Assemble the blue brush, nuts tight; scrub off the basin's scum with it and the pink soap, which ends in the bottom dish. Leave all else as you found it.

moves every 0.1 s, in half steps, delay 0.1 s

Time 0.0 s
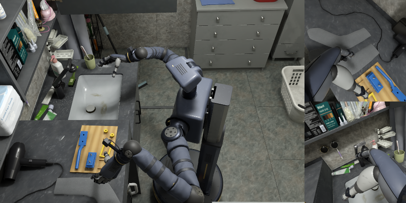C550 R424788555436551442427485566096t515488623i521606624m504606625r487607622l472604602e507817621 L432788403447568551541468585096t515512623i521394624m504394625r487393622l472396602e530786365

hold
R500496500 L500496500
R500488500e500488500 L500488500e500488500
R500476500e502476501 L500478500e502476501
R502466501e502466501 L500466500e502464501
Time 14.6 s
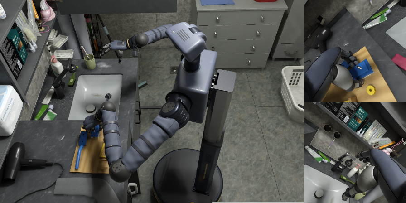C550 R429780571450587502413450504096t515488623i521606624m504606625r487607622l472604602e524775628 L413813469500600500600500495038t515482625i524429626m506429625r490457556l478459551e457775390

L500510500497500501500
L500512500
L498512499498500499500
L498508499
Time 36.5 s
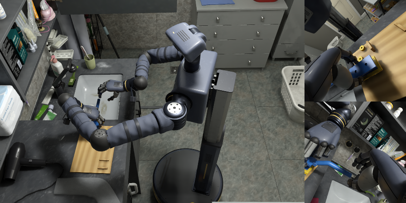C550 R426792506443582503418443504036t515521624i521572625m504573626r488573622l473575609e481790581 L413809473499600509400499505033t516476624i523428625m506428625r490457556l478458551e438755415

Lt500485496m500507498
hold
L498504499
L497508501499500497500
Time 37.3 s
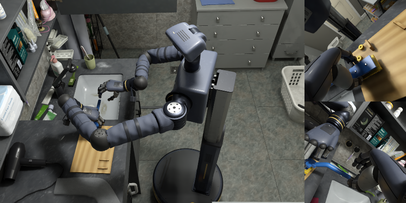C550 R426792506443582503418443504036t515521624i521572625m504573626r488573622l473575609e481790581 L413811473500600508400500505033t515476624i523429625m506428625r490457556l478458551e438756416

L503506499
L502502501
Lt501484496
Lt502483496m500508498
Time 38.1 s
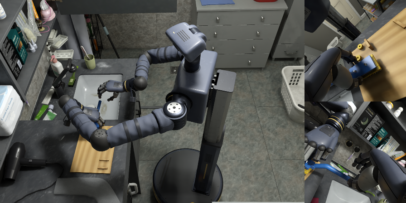C550 R425793506443582503418443504035t515522624i521571625m504572625r488572622l473574609e481791581 L413813473500600508400500505033t515476624i523429625m506428625r490457556l478458551e438757416

R464546500 Lt502479494
R464546500e509510503
R470538500e506506502 Lt502481495i499510498m500509497
R477530500e504506501 Lt502483495i499509498m500508497
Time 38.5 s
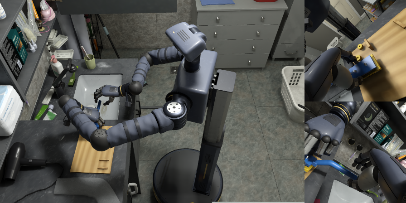C550 R418802506443582503418443504034t515522624i521571625m504572625r488572622l473574609e483793581 L413812473500600508400500505033t515476624i523429625m507428625r490457556l478458551e438757416

R483526500 Lt501486497i499507499m500506498
R489516500 Lt501484497i499508499m499507498
Lt502481495i499509498m499508497
Lt502479494i499510498m499509497
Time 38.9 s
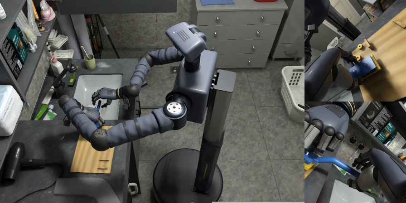C550 R415807506443582503418443504034t515522624i521571625m504572625r488572622l473574609e483795581 L413812473500600508400500505033t515477624i523429625m506428625r490457556l478458551e438757416

Rt500503500i500498500m500497500r500497500l500498500 L500502500t502480495
Rt500505500i500495500m500495500r500495500l500495500 Lt502481495
Rm500495500r500495500
Rt500505500i500495500m500495500r500495500l500495500
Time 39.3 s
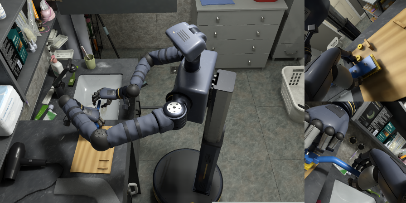C550 R415807506443582503418443504028t515525624i521568625m504568626r488569622l473571609e484795581 L413812473500600508400500505033t515476624i523429625m506428625r490457556l478458551e438757416

Rt500504500i500495500m500495500r500495500l500495500
Rt500504500i500495500m500494500r500495500l500495500 Lt501482495i500509498
Rt500504500i500495500m500494500r500495500l500495500
Rt500504500i500495500m500494500r500495500l500495500
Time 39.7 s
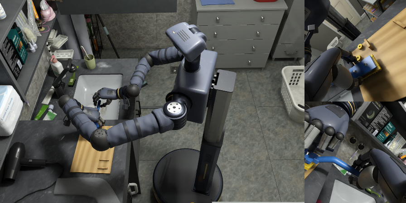C550 R415807506443582503418443504017t515530624i521562625m504562626r488563622l472565609e484795581 L413812473500600508400500505033t515476624i523429625m506428625r490457556l478458551e438757416

Rt500505500i500495500r500495500l500495500
Rt500505500l500496500 Lt502480495i499509498
Rt500503499m500498499
Rt501509497i500495498m500497498r500494500l500494500
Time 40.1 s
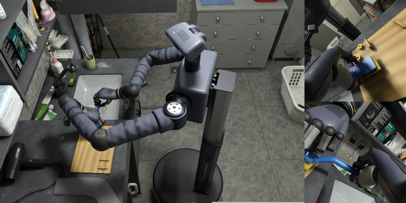C550 R415807506443582503418443504008t515534625i521557626m504557626r488558622l472559609e484795581 L413812473500600508400500505033t515476624i524429625m506428625r490457556l478458551e438757416

Rt502514495i500492497m500495498r500497499
Rt501512496r500497499
Rr500497499
Ri499493498r500499500l500499500
Rt500505499l500499500
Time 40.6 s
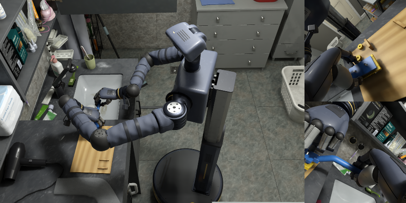C550 R415807506443582503418443504000t516541622i521555625m504553624r487553621l472554609e484795581 L413812473500600508400500505033t515476624i523429625m506428625r490457556l478458551e438757416

Rt500504499i499494498r500499500 Lt502483496i499508499m500507498
R500502500t500503499i500495498r500499500l500499500 Lt501493498i500503499m500503499
R497504501i500496499l500499500 Lt500501500i500499500m500499500
R497508501t500501500i500497500m500500501 L500488500t500502500i500498500m500498500
R497512501i499497499 L500470500500498500500t500499500i500499500m500499500r500502507l501502506
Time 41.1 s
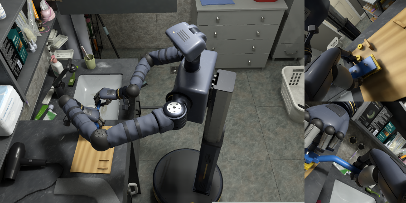C550 R415808506443582503418443504000t515540623i521554625m504552624r487552621l472552609e484795581 L413812473500600508400500505035t515478624i523428625m506427625r490457556l478458551e438757416

R498512499t499500500 L506464500498482499500t500494499i500503500m500502500r500503510l501503508
R500508500t500501500i500498499l501499500 L514470496499464497500t501492499m500504500r500501505l501502505
Rt500500501i501500500 L521482495497446497500t501492499i500504500r500499499l500499499
L523494495495432496500t500504501i500499500m500501501r500500502l500500502e530494438
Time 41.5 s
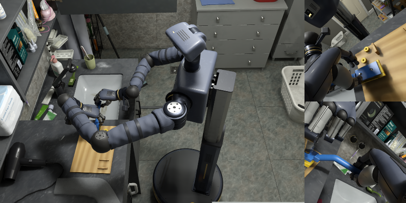C550 R414810506443582503418443505000t515539623i521553624m504552625r487552621l472552609e484796581 L415806473500600507401501487028t515473623i524430625m506429625r490459563l479461557e439755413

Rt500499500l500499500 L516502497498448495500r500501503l500500502
Rt500500499l500499500 L507500498501478498500i500498500l500501503
R499500502 Lr500500502l500500501
Rt500501500i499502500m500504500r500505500l500502500
